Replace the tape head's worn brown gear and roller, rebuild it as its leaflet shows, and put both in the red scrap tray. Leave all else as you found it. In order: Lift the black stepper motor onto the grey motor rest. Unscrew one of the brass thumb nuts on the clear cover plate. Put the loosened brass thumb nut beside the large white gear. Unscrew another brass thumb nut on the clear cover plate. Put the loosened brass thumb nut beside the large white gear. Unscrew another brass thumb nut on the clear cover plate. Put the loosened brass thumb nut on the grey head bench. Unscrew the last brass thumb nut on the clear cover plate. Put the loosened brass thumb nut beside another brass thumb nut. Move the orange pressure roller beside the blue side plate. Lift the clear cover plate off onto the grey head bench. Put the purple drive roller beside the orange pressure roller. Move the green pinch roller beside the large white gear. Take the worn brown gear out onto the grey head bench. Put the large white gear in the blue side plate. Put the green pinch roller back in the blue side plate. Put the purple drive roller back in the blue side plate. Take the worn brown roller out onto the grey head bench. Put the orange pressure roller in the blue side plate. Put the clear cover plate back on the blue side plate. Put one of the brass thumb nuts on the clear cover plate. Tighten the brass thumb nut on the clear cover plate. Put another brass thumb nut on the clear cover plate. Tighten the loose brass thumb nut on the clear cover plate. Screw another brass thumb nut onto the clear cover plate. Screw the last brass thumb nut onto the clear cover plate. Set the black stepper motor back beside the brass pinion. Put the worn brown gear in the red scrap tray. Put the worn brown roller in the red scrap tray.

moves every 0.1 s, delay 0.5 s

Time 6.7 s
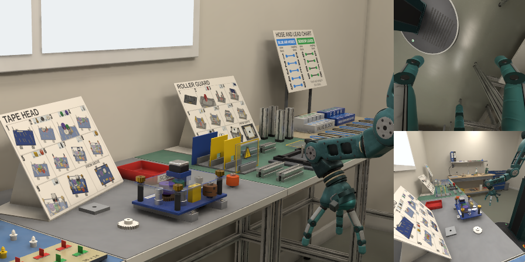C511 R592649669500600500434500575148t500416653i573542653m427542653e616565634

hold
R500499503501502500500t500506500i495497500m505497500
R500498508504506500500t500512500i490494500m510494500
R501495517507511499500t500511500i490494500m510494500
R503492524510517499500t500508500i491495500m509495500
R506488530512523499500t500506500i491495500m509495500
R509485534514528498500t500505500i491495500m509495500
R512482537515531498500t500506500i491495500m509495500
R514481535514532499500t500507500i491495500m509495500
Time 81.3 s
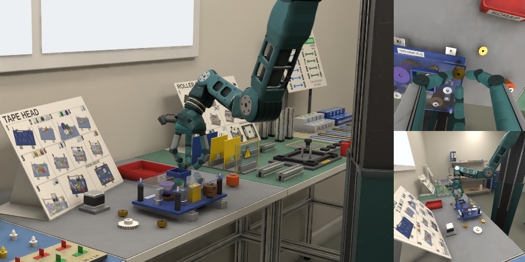C511 R494611717500600500582500557032t500476653i521512652m479512653e538559670

R483500497i494496498
R490499508i492496498
R501499516i497498499
R509500518i500500499
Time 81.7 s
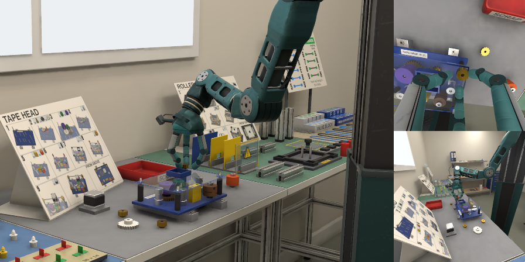C511 R490610716500600501582500557035t500476653i525515654m479512653e538559669

R508500523500500500500i501501500
R503500526
R506500517m507496498
R512500504m508495497
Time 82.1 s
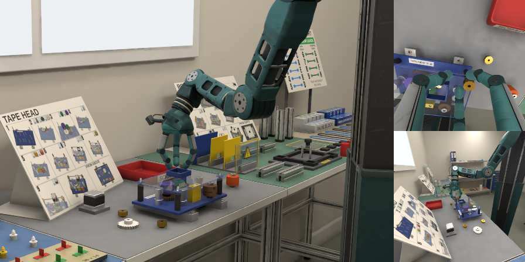C511 R484610717500600500582500557031t500475653i520512652m479512653e534557671

R514500490
R511498483m500500499
R514499482m499501501
R519501484
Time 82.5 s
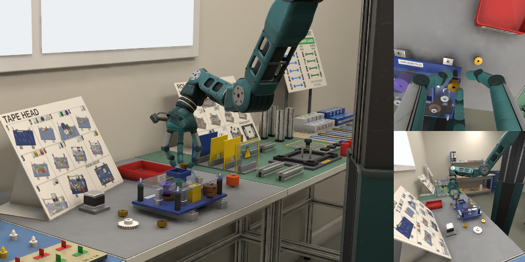C511 R487610725500600500582500557035t500475653i521512652m474515654e533554677

R511501487t500507498
R498500488t500509497
R486500493t500505498
R480500499t500500499
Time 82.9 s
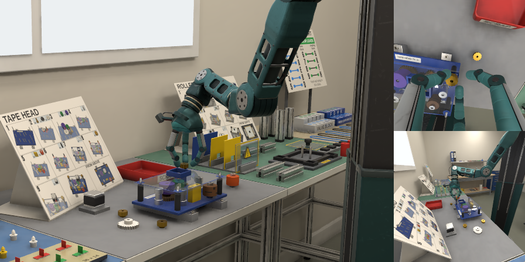C511 R491610722499600500582500557034t500471654i521512652m480511652e536556674

R477500496t500498501
R478500490
R484500497i494497499
R491500509i493496498
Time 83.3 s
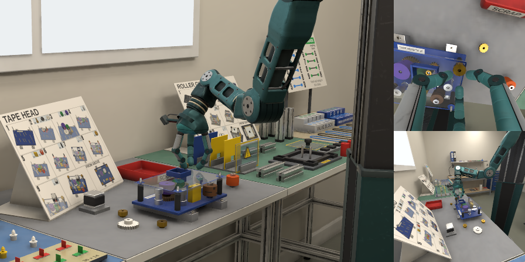C511 R494610716500600500582500557031t500477652i521512652m479512653e539559669

R501500517
R509500518i499500500
R508499522
R503500525i501501500m504498498
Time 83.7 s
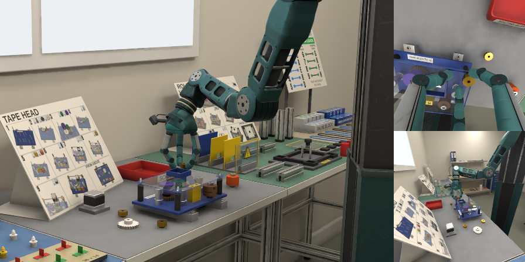C511 R485610715500600500582500557035t500476652i525515654m479512653e536558669

R506500517m507496497
R512500504m508495497
R513500490m503498499
R511499483m500500501
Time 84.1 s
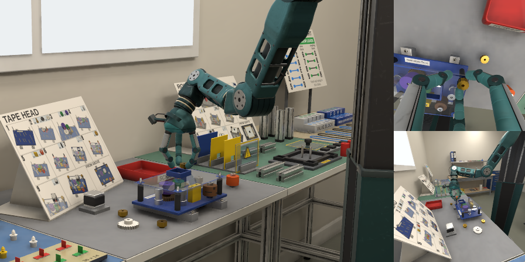C511 R486610720500600499582500557035t500476653i520512652m474515654e534556673

R515499482
R519501484
R511501486t500508498
R498500488t500509497
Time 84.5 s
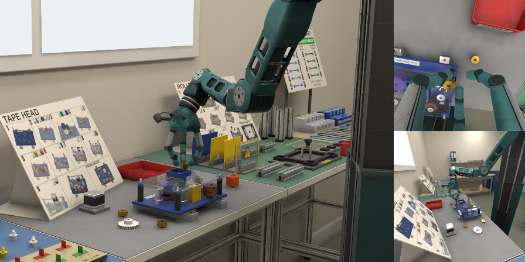C511 R489610725500600500582500557031t500476653i521512652m480512652e534554677

R486500493
R480500499t500499500
R478500496
R478500489
